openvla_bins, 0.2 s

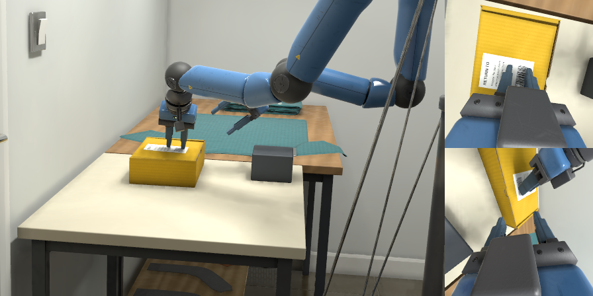R 2 -76 2036, -79 58 17, -61 -78 -13, 60. L -125 -17 2020, -8 73 67, 99 13 -3, 28. Base. Camera 510, 4 -98 -21

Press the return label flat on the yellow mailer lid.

128 128 128 128 128 128 163 128 132 129 128 128 128 77 128 128 128
